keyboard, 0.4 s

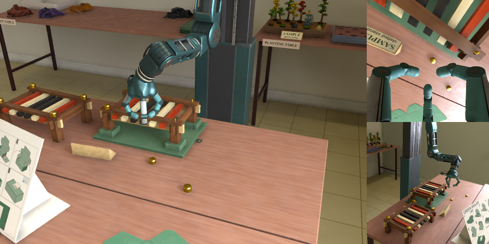R -134 569 1078, -1 100 -1, 93 1 -36, 38, tips 0 -27 137, 24 14 136, -24 14 136. Base. Camera 1466, 0 47 88, 100 0 0

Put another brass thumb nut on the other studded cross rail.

> d15 f28 s17 q34 x1
